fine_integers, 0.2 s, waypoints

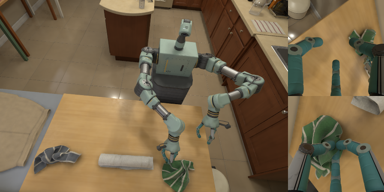R 744 -28 912, 57 0 -82, -82 0 -57, 2, tips 0 -9 143, 8 3 142, -9 4 143. L 608 187 975, 59 0 -81, 81 1 59, 60, tips 0 38 146, 33 -19 147, -33 -19 147. Base. Camera 967 -224 1848, -58 1 -82, -8 99 7
74361,-2844,91152,-18706,18718,-5907,219,0,-912,14312,783,345,14241,-880,389,14269,60814,18692,97528,18564,18696,6069,6002,0,3801,14642,3288,-1922,14713,-3278,-1910,14682,0,0,0

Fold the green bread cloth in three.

73725,-2233,93855,-18591,18608,-6022,1138,0,747,13212,-1390,-819,12602,1505,-883,12542,60802,18715,97533,18562,18695,6069,6028,0,3811,14640,3285,-1909,14720,-3378,-1962,14727,5,0,-1
